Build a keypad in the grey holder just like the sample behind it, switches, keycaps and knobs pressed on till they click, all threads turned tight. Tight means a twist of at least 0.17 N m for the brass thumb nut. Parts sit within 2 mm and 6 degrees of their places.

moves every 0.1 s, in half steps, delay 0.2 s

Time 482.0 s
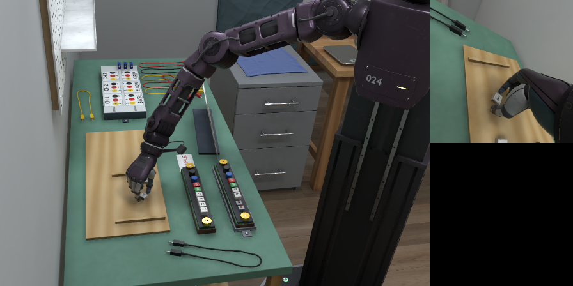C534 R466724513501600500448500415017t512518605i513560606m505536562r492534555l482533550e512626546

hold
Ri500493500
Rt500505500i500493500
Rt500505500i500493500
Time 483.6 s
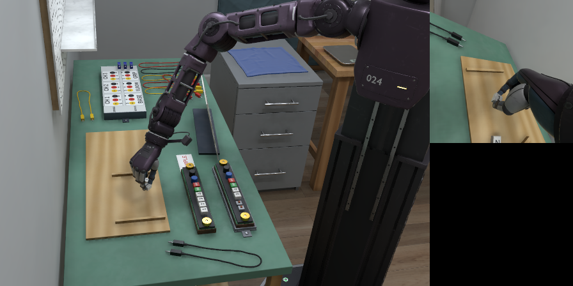C534 R469714512500600500442500418004t511527604i513551606m505536556r492534551l482533546e511616555

R537478489498510499500e535512547
R546486490498514499500e547532549
R551494492500518500500m500501499r500501499l500501499
R552496490499520502500
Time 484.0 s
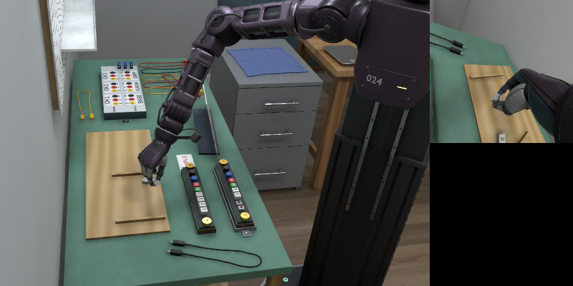C534 R475709510501600500437500423004t512527604i513551606m506536554r492534549l482534544e516615564

R559498486499520502500
R584500481500528500500
R609502477500540500500r499501499l500501500
R623500473500546500500e630598507
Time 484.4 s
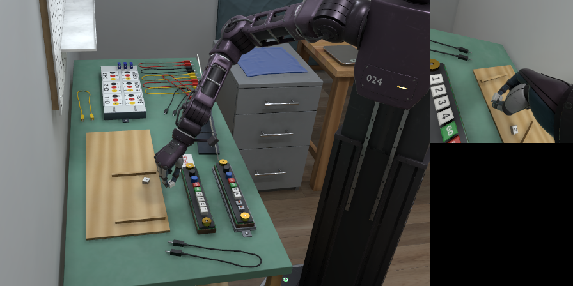C534 R486708509500600500427500432005t512527604i513551606m506537553r492535548l482535543e529625573

R628498471502546501500e630590488
R628500469502542501500e628578475
R624504469500538500500e625566468
R608510473500528500500
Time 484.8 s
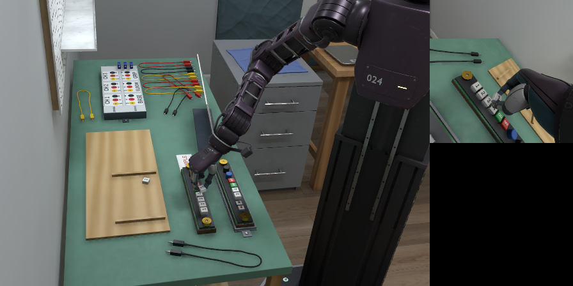C534 R509708505500600500410500456005t512527604i513551606m506537553r491535547l482535543e553643575

R585518478500520500500
R549526487
R519530494
R503522497
